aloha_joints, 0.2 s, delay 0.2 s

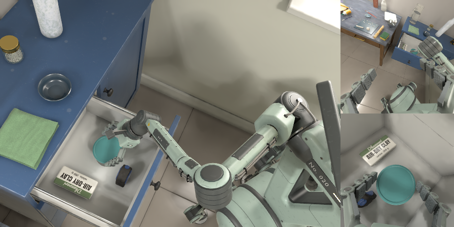R joints 101 -15 124 114 131 55 -97, 522 -476 73, 49 -20 -85, -38 -93 0, 106. L joints 91 49 -36 128 -79 89 65, 421 74 499, 47 -60 -65, -44 -80 42, 116. Torso joints 226. Camera 714 -79 1234, -35 -31 -88, -84 53 15
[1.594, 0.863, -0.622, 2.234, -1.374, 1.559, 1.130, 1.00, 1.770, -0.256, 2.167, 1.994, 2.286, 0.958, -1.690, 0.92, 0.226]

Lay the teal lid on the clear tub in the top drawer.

[1.595, 0.862, -0.622, 2.233, -1.374, 1.559, 1.130, 1.00, 1.730, -0.267, 2.189, 2.042, 2.469, 1.007, -1.807, 0.85, 0.226]
